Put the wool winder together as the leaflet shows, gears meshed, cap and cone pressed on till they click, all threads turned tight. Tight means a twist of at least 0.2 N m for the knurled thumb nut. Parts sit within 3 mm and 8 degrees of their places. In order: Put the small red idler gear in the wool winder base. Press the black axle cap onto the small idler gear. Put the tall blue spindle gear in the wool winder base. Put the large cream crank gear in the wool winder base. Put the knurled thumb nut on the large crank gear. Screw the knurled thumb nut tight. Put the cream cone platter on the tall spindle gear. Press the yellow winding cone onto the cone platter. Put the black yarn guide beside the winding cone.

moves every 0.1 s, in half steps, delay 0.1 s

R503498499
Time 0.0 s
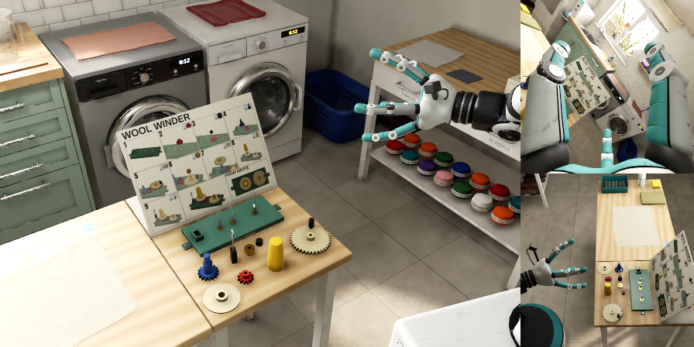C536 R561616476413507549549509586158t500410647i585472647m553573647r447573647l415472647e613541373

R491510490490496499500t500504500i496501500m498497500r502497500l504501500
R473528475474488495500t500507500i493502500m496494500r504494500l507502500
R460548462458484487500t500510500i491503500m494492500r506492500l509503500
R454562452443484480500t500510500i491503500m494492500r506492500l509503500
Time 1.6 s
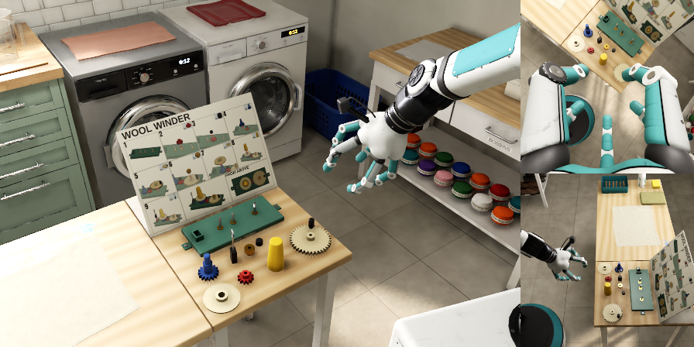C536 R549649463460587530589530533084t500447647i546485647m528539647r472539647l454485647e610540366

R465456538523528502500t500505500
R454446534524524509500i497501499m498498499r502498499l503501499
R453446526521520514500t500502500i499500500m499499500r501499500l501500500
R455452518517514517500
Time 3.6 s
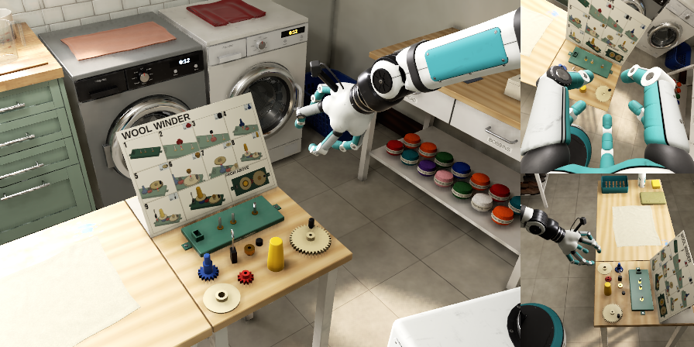C536 R532633473461573556592534520076t500454647i544486647m527537647r473537647l456486647e607540364

B516543499
B519551500
B521555500
B521555499
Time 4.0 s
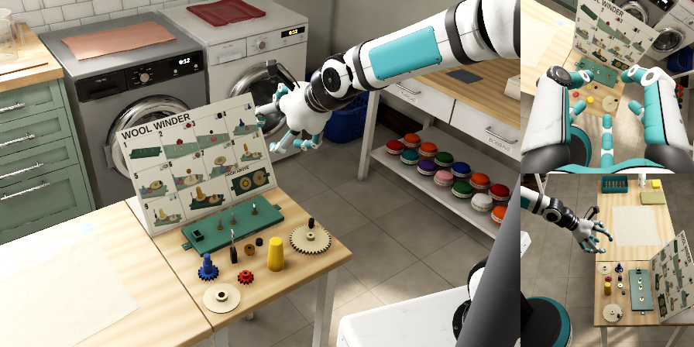C536 R508634475461573556592534519076t500454647i544486647m527537647r473537647l456486647e584540366

B520552499
B517546499
B514537499
B510526500
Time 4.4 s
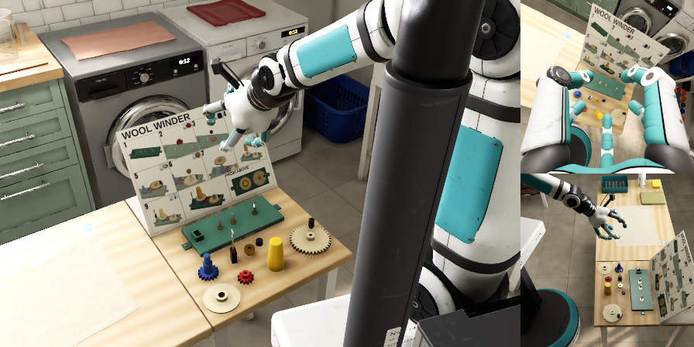C536 R485634477462573556592534519076t500454647i544486647m527537647r473537647l456486647e562540367

B505514500
hold
hold
R504498499
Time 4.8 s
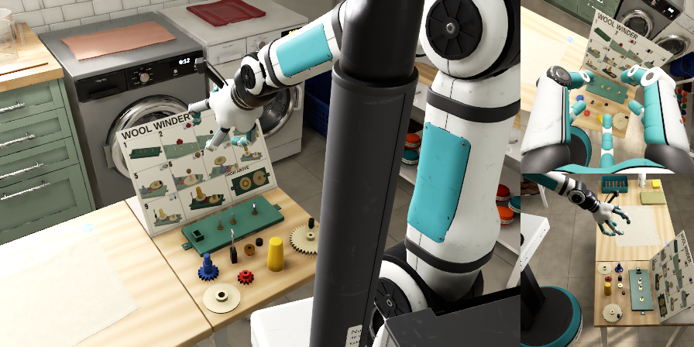C536 R483634477461573556592534519076t500454647i544486647m527537647r473537647l456486647e558540367

hold
hold
hold
hold
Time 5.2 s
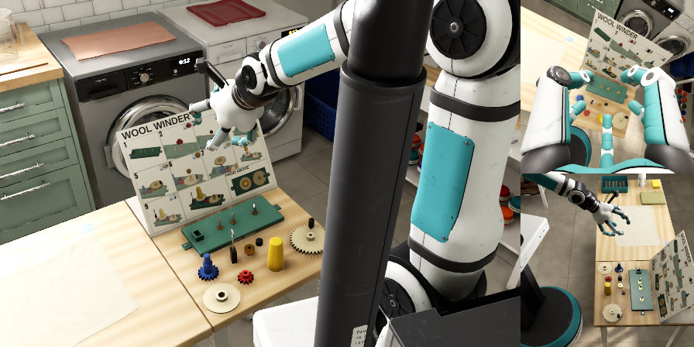C536 R482634477461573556592534519076t500454647i544486647m527537647r473537647l456486647e558540368

R504502499t500502500i499500500m499499500r501499500l501500500
R506526496496496494500t500505500i496501500m497496500r503496500l504501500
R509554493492492487500t500508500i492502500m495493500r505494500l508502500
R512578491488488479500t500510500i490503500m494492500r506492500l510503500
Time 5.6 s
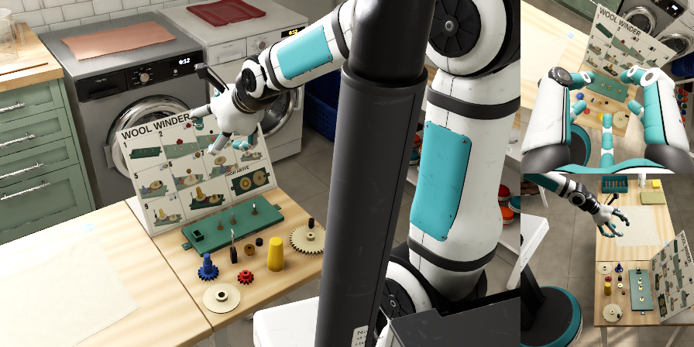C536 R483640476464577553593530521068t500459647i540487647m524534647r475534647l460487647e556540371

R515596488485484476500t500511500i489504500m494491500r506491500l511504500
R515606488483484475500t500511500i489504500m493491500r507490500l511504500
R515610486481482474500t500511499i488504499m493490499r507490499l511504499
R515610486479480476500t500506499i494502499m496495499r504495499l506502499
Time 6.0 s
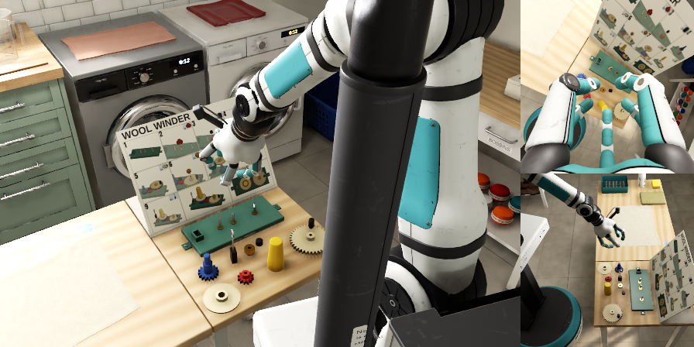C536 R486664473474589539594514530041t500472647i528491647m517523647r483523647l472491647e546543384

R517610487480482478500t500506500i494502500m497495500r504495500l506502500
R518610485480482478500t500503499i496501498m498496498r503496498l504501498
R515608486478480478500t500513493i481506490m489484490r511484490l518506490
R515606486479480480500t500501500i498501500m499499500r501498500l502501500
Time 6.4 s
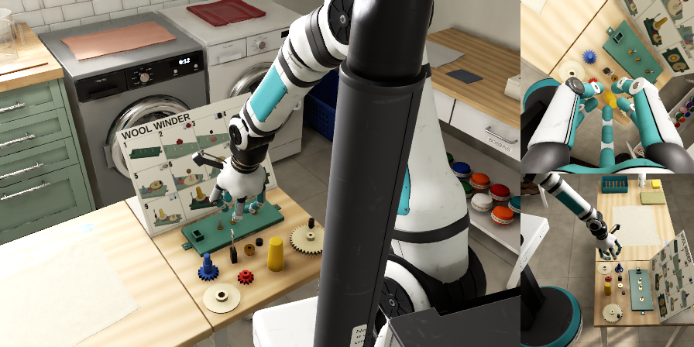C536 R490689470487597520590503543024t500480645i519494644m512516644r489516644l481494644e535551402

R515600488481480483500t500506498i492503497m495494497r505493497l508503497
R513588488481484487500t500512493i485505490m490487490r510487490l516505490
R512576489482486490500t500498501i503499502m502502502r498502502l497499502
R512562491486488491500t500492505i510497506m506508506r494509506l490497506
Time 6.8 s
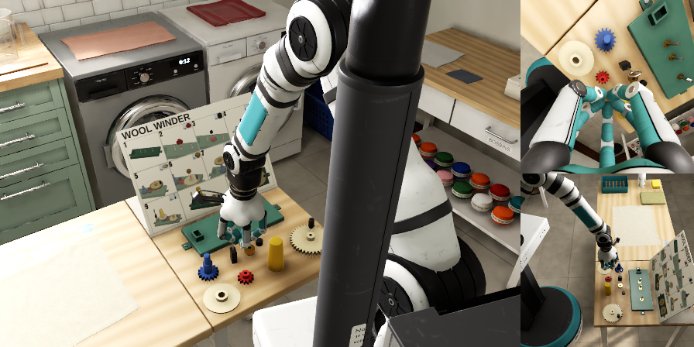C536 R492710467496600505584500554007t500487641i509496640m507509641r494508640l490496640e526563416

R509548493490490492500t500491505
R504526495495494496500
hold
hold
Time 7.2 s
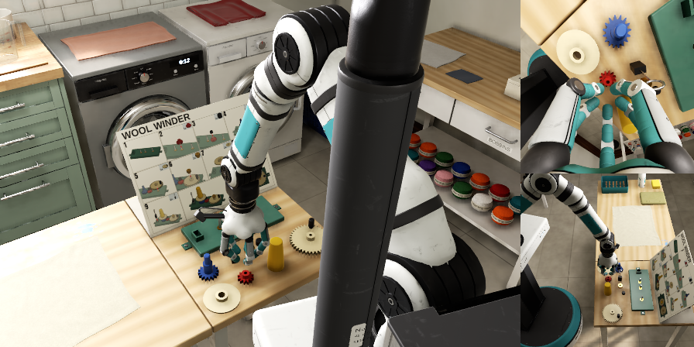C536 R493717466500600500581500558027t500478646i520494647m513517647r488518647l479493647e524569420

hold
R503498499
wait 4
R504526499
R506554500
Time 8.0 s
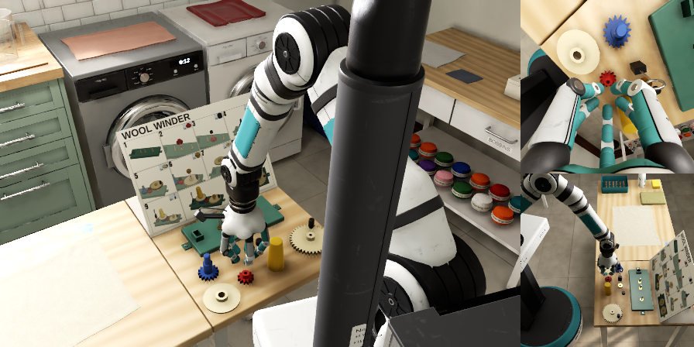C536 R494719466500600500581500558027t500478646i520494647m513517647r488518647l479493647e523570421

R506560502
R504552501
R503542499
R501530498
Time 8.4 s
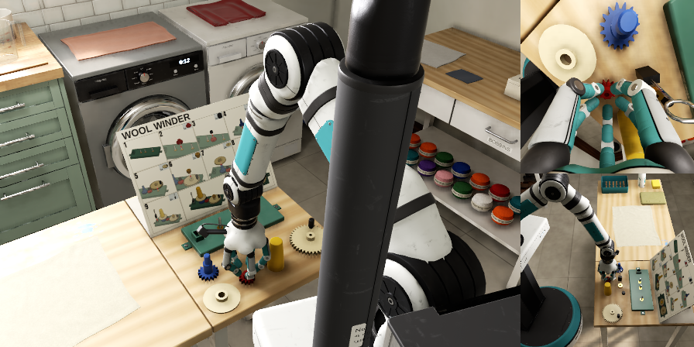C536 R494732467500600500581500558027t500478646i520494647m513517647r488518647l479493647e520579427

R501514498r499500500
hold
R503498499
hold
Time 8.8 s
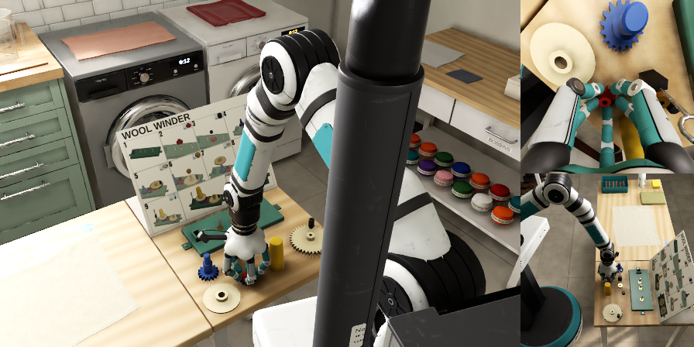C536 R494734467500600500581500558028t500478646i520494647m513517647r487518647l479493647e519580428

R503494499
R503478499
R505464498
R508482494
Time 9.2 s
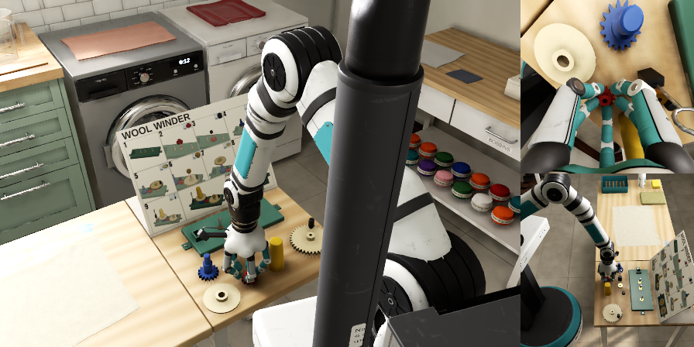C536 R494730466500600500581500558028t500478646i520494647m513517647r487518647l479493647e520577426

R511508493
R508522494
R503520497
R503512499
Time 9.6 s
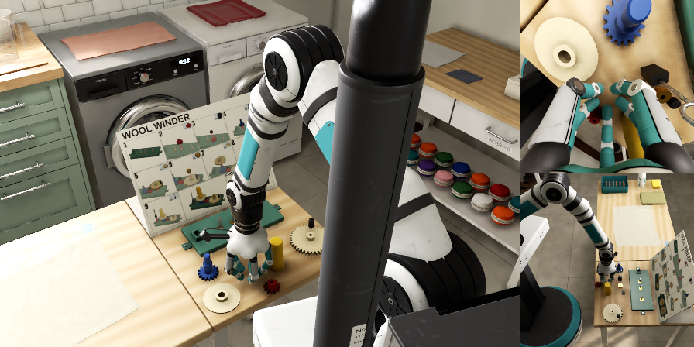C536 R495733466500600500581500558028t500478646i520494647m513517647r487518647l479493647e520579428

hold
hold
hold
R506480496500482500500
R515464493500462500500
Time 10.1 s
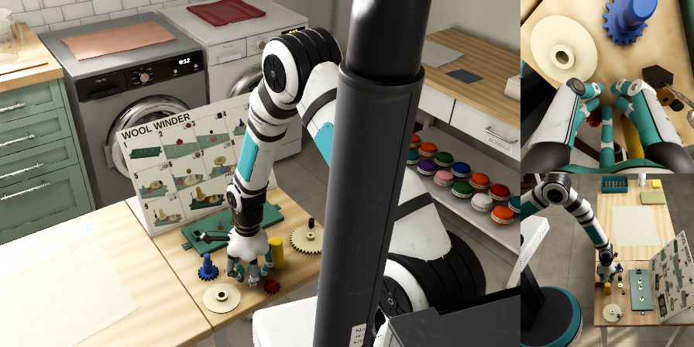C536 R496734465500600500580500560028t500478646i520494647m513517647r487518647l479493647e520578427

R532468486500450500500
R548478479500444500500
R551486476500444500500
R548494477500448500500
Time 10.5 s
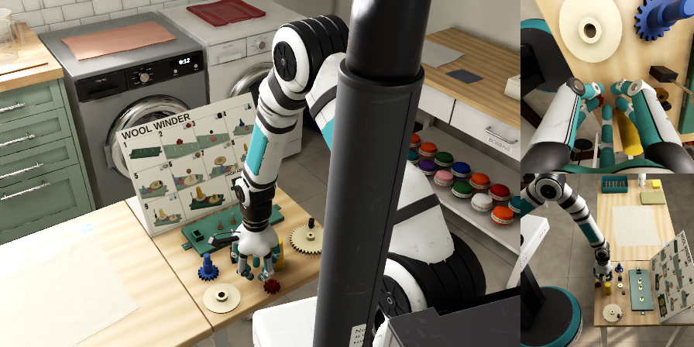C536 R503727462500600500551500586028t500478646i521494647m513517647r487518647l479493647e526572425

R538512484500460500500
R525526490500476500500
R513530494500488500500
R505524498
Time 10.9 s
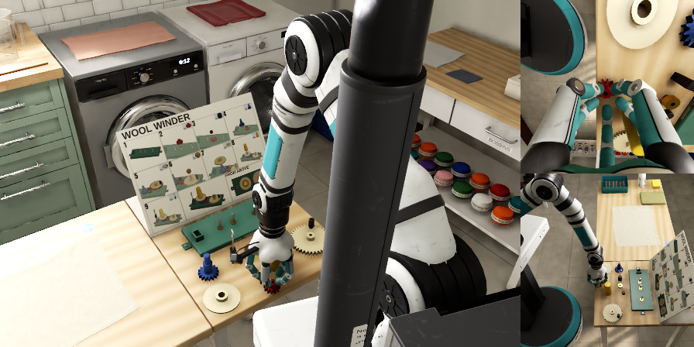C536 R510731459500600500527500596028t500478646i521494647m513517647r487518647l479493647e527574427

R503512499
hold
hold
hold
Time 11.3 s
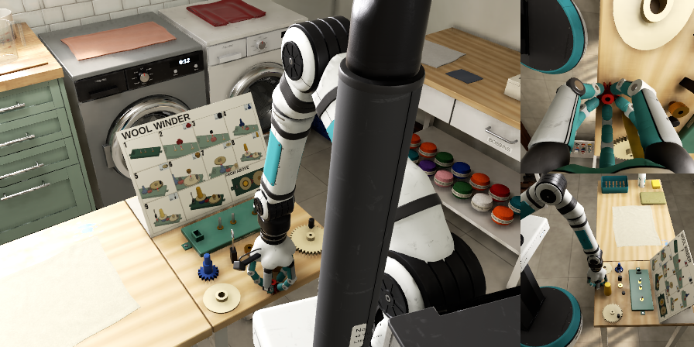C536 R511734459500600500526500597028t500478646i521494647m513517647r487518647l479493647e527575428

Rt500501500i498501500m498498500r502498500l502501500
R500498500t500505500i495502500m497496500r504496500l505502500
Rm496495500l506502500
R501498498t500505500i494502499m496495499r503495499l506502499
Rt500505500i494501499m496495499r503495499l506502499
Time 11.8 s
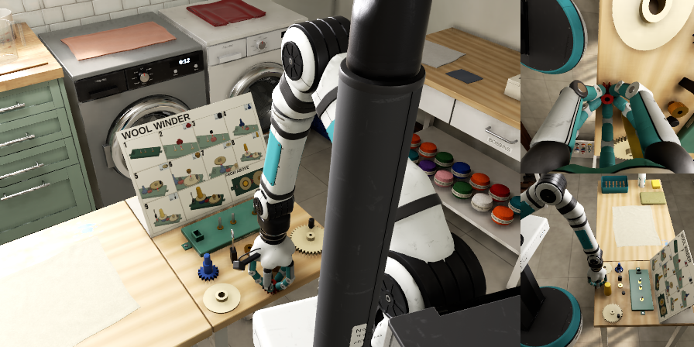C536 R510734459500600500526500597018t500483647i516495647m510514647r490514647l484495647e527575428

Rt500505500i499500500m499499500r503495500l501500500
Rt500502499i496501498m497496498r502497498l505501498
Rt500506496i490503494m494491494r506493494l511503494
Rt500510493i484505490m490486490r509488490l516505490
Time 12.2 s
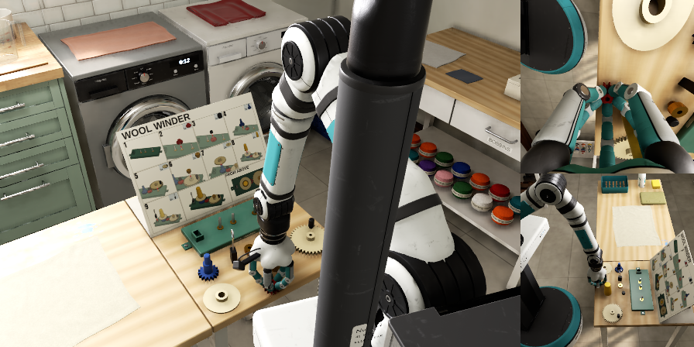C536 R510734459500600500526500597015t500484647i515496647m509512647r491512647l485495647e527575428

Rr509488491l516505490
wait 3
Rm490488491
hold
hold
